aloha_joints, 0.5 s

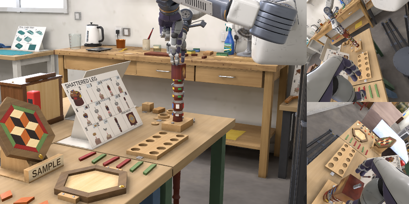R joints -33 113 13 111 139 -41 -66, 441 -317 308, -2 -1 -100, 34 94 -2, 69, tips 15 5 124, 23 88 125, 6 89 125, -10 40 66, -21 39 60. L joints 77 82 -60 109 -53 89 120, 401 332 434, 0 0 -100, 3 100 0, 31, tips 13 -24 124, 21 -74 125, 4 -67 125, -10 -42 57, -22 -41 51. Torso joints 818. Base. Camera 282 1686 587, 13 -96 -23, -99 -14 0
[1.346, 1.425, -1.052, 1.902, -0.932, 1.545, 2.099, 0.32, 0.013, -0.024, 0.124, 0.021, -0.074, 0.125, 0.004, -0.067, 0.125, -0.010, -0.042, 0.057, -0.022, -0.041, 0.051, -0.574, 1.979, 0.222, 1.945, 2.434, -0.724, -1.154, 0.72, 0.015, 0.005, 0.124, 0.023, 0.088, 0.125, 0.006, 0.089, 0.125, -0.010, 0.040, 0.066, -0.021, 0.039, 0.060, 0.818, 0.000, 0.000, 0.000]

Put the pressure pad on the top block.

[1.346, 1.425, -1.052, 1.902, -0.932, 1.545, 2.100, 0.33, 0.013, -0.024, 0.124, 0.021, -0.074, 0.125, 0.004, -0.067, 0.125, -0.010, -0.043, 0.057, -0.021, -0.041, 0.052, -0.459, 1.977, 0.212, 1.951, 2.435, -0.812, -1.095, 0.72, 0.015, 0.005, 0.124, 0.023, 0.089, 0.125, 0.006, 0.090, 0.125, -0.010, 0.040, 0.065, -0.021, 0.039, 0.059, 0.818, 0.000, 0.000, 0.000]
